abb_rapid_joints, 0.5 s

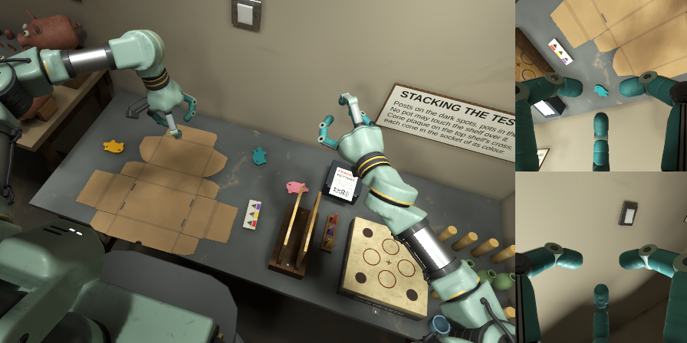R joints 73 69 -67 119 36 -25 -8, 606 -241 495, 86 51 -5, -47 82 34, 44, tips 0 -30 132, 26 15 132, -26 15 132. L joints 101 34 -98 85 136 -96 -11, 562 150 329, 0 -20 -98, 0 98 -20, 44, tips 0 30 133, 26 -15 133, -26 -15 133. Torso joints 437. Base. Camera 41 -185 1034, 54 11 -84, 28 -96 6
T_ROB_R: MoveAbsJ [72.7,68.9,-66.8,119.0,36.3,-24.7,-7.5], vmax, fine, tool0;
T_ROB_R: g_MoveTo 43.7;
T_ROB_R: Set_thumb [0.0,-30.2,132.4];
T_ROB_R: Set_index [25.6,15.0,132.1];
T_ROB_R: Set_middle [-25.6,15.0,132.1];
T_ROB_L: MoveAbsJ [101.4,33.5,-97.9,84.5,136.2,-96.3,-11.2], vmax, fine, tool0;
T_ROB_L: g_MoveTo 44.1;
T_ROB_L: Set_thumb [0.0,30.0,132.6];
T_ROB_L: Set_index [26.0,-15.0,132.7];
T_ROB_L: Set_middle [-26.0,-15.0,132.7];
Set_torso [436.8];
Set_base [0.0,0.0,0.0];

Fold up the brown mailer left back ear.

T_ROB_R: MoveAbsJ [88.7,66.3,-78.7,120.7,68.7,-60.2,-35.9], vmax, fine, tool0;
T_ROB_R: g_MoveTo 43.8;
T_ROB_R: Set_thumb [0.0,-30.1,132.8];
T_ROB_R: Set_index [25.6,15.1,132.4];
T_ROB_R: Set_middle [-25.6,15.1,132.4];
T_ROB_L: g_MoveTo 44.3;
T_ROB_L: Set_thumb [0.0,30.2,132.6];
T_ROB_L: Set_index [26.2,-15.5,132.6];
T_ROB_L: Set_middle [-26.2,-15.5,132.6];
